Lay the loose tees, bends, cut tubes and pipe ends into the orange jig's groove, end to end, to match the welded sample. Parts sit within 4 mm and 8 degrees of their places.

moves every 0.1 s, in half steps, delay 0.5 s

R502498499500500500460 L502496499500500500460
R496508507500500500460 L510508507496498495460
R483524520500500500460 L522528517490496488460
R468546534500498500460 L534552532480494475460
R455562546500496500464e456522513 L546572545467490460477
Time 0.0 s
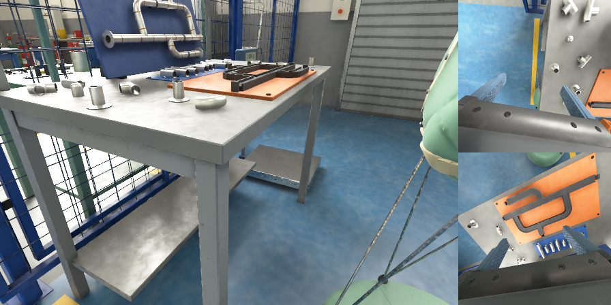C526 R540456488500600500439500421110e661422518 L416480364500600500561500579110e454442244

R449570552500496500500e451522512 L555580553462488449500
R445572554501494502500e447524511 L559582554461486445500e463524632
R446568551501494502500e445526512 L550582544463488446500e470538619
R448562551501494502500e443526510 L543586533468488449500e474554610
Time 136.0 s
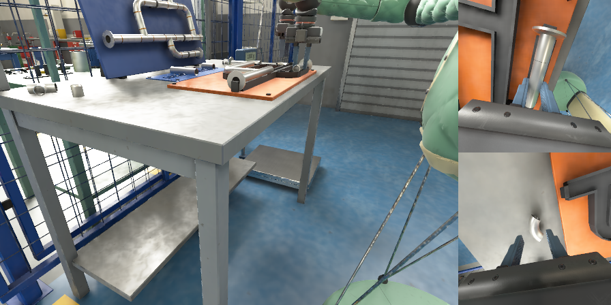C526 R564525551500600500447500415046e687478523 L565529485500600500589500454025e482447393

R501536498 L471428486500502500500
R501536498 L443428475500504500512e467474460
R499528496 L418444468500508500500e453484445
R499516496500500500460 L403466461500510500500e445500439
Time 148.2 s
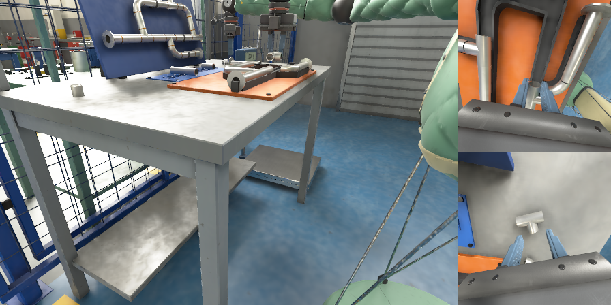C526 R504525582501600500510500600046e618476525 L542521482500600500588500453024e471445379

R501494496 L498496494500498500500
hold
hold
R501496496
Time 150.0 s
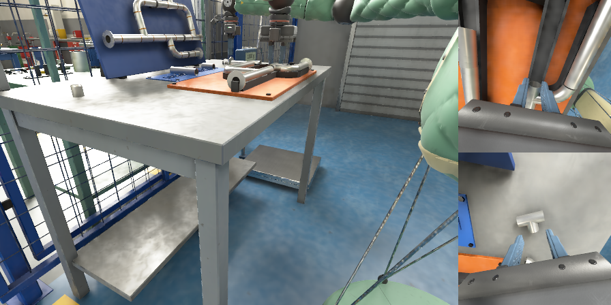C526 R505525582501600500510500600046e618476525 L543529480500600500589500454024e469450379

hold
hold
L499490498
L499468498e505490503
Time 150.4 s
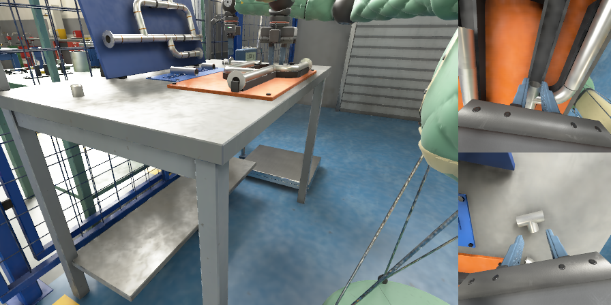C526 R505525582501600500510500600046e618476525 L543530480500600500589500454024e469450379

L493444498500498500500e503478497
L469428501500482500500e496474487
L438426508500466500500e489472476
L408444512500450500500
L390466515500440500500
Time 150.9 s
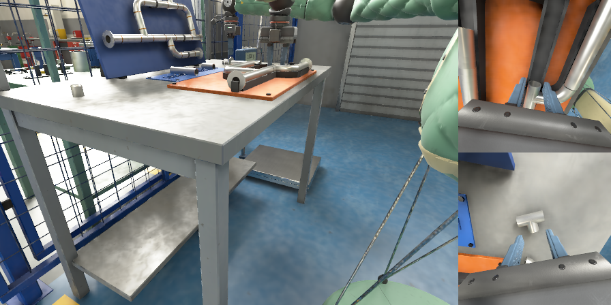C526 R505525582501600500510500600046e618476525 L543529480500600500589500454034e469450380

L384486515500438500500
L386494517500438500500e484508482
L384496515500436500500e487506485
L384494515501436502500e490508488
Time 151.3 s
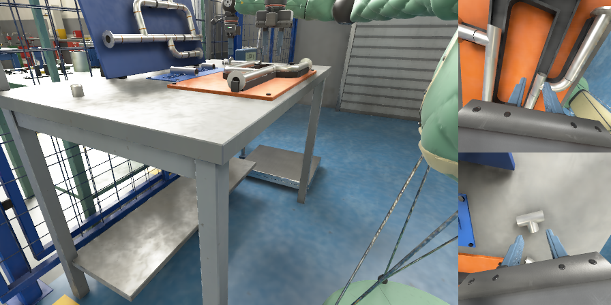C526 R505525582500600500510500600046e618476525 L534515481500600500595500469034e467441373

L386498515501438502500e492516494
L382498516501436502500e496516499
L382502516500436500500e497520505
L386510517500438500500e501524512
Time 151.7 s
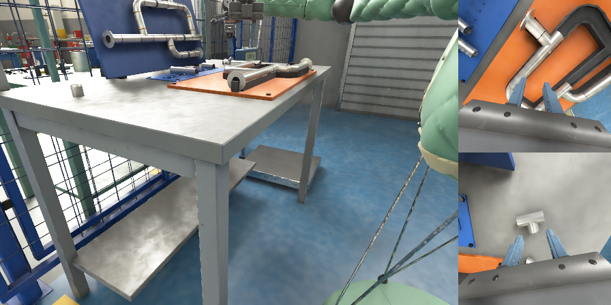C526 R505525582501600500510500600046e618476525 L513512484500600500600500508034e464440368

L394526516501440502500
L404542513501444502500
L438552508502462501500
L470550503502480501500
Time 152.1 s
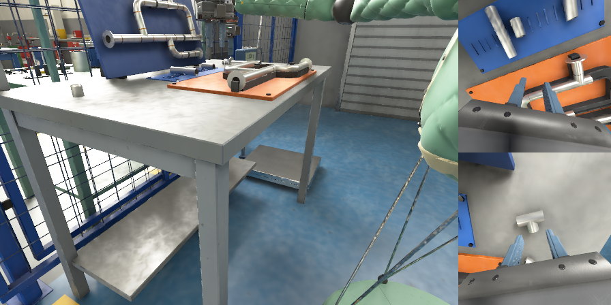C526 R505525582500600500510500600046e619476525 L485512487500600500581500558034e461441363

L491530498
L499508496
hold
hold
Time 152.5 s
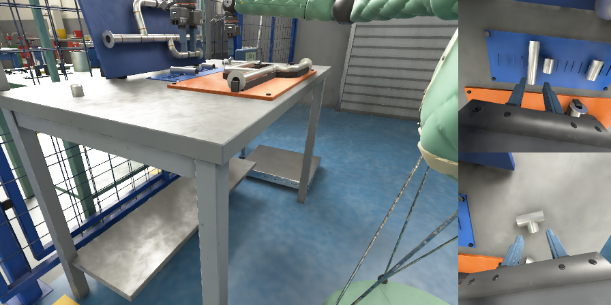C526 R505525582501600500510500600046e619476525 L465518490501600499554500584034e460444364

L504510499500500500500e511516522
L506524498
L504532499
L501534498
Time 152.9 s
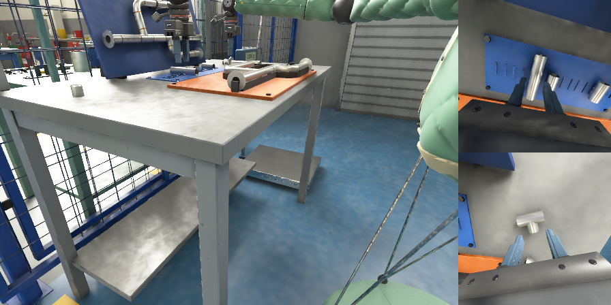C526 R505525582501600500510500600046e619476525 L461525491500600500546500589034e459449364

L501526498
L501516498
hold
hold
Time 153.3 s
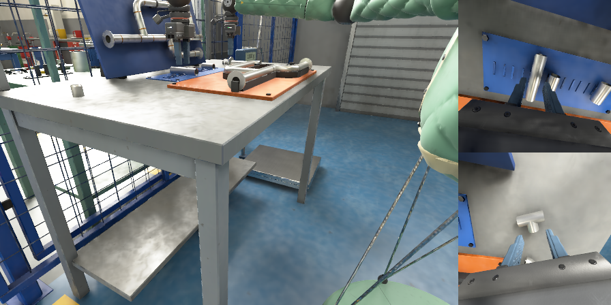C526 R505525582501600500510500600046e619476525 L461528491500600500546500589034e460449365

L501496498500498500466
hold
hold
hold
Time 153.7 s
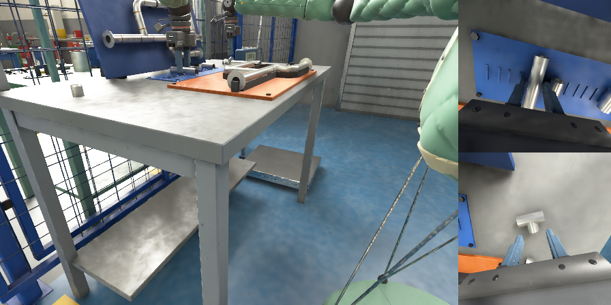C526 R505525582501600500510500600046e619476525 L461534491500600500546500589034e459453365

hold
hold
L501472496
L503446497500502500500e512484511
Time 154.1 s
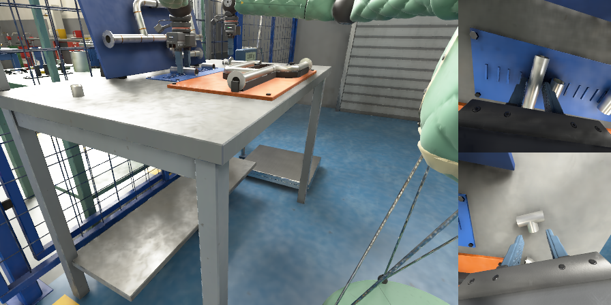C526 R505525582501600500510500600046e619476525 L461534491500600500546500589025e459453365

L516418497500512500500
L537406498500524500500
L566420497500538500500
L591444498500550500500e519486524
L606470500500556500500e522496531
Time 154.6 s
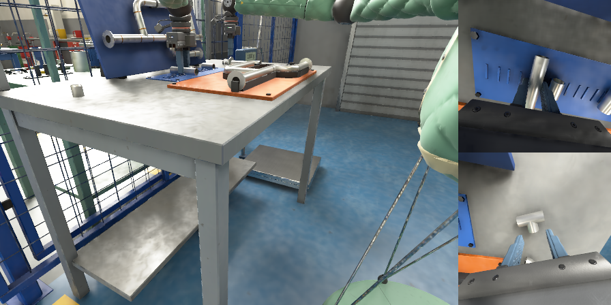C526 R505525582501600500510500600046e619476525 L461531491500600500546500589024e459450365

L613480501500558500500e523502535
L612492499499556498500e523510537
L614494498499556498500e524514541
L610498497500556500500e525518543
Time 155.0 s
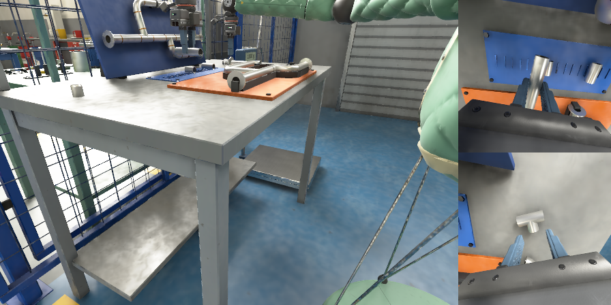C526 R505525582500600500510500600046e619476525 L472515491500600500564500577024e461442365

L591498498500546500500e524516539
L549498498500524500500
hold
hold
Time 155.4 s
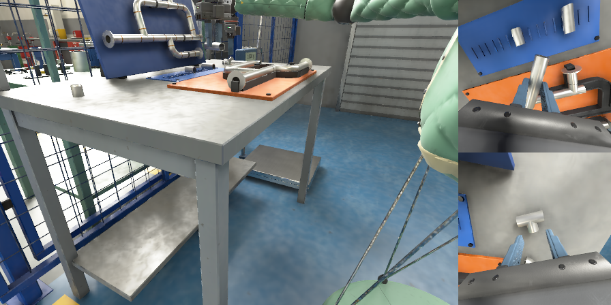C526 R505525582501600500510500600046e619476525 L492512492500600500587500549009e464440369

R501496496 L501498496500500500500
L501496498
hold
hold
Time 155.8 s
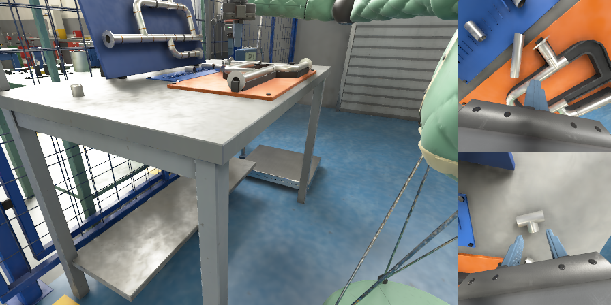C526 R505525582500600500510500600046e618476525 L510512493499600500598501520000e468440374

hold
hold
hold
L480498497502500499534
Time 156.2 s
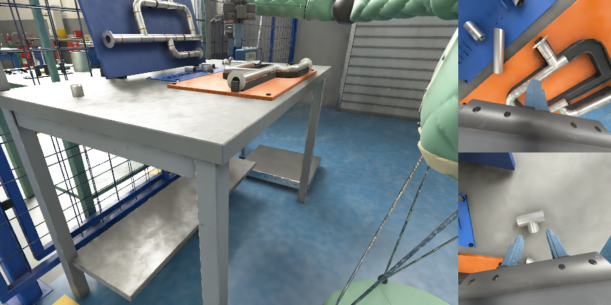C526 R505525582501600500510500600046e619476525 L510512493499600500598501519000e468440374

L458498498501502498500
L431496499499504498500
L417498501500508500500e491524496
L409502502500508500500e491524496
